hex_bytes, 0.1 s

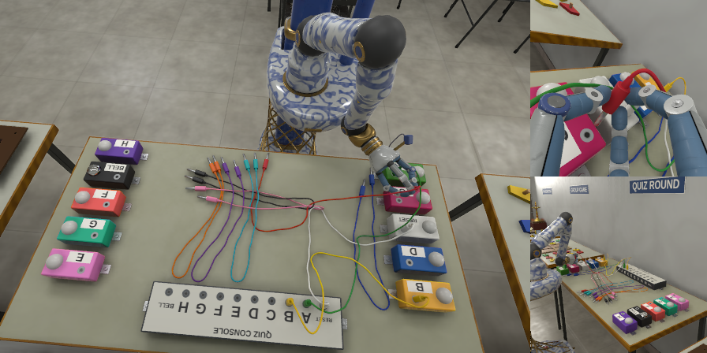R 437 716 367, 58 18 -79, -80 0 -59, 15, tips 0 -17 146, 12 8 145, -12 8 145. Base. Camera 844, 3 87 49, 100 -3 0

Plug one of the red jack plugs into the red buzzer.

7F57EF7F9800800800FF1800800800800800800800800800800800800
